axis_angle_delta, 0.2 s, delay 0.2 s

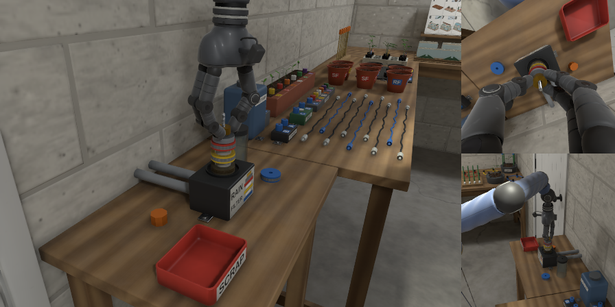R 697 49 172, 2 4 -100, 24 97 4, 16, tips 0 -20 176, 15 20 177, -15 19 178. Camera 272 492 398, 61 -67 -42, -73 -68 2

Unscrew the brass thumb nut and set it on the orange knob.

position: 0.3 0.0 0.1; rotation: 0.00 -0.01 1.00 43.9; gripper: 0.1; thumb: 0.0 1.3 -0.5; index: 0.0 -0.9 -0.2; middle: 0.0 -0.8 -0.3
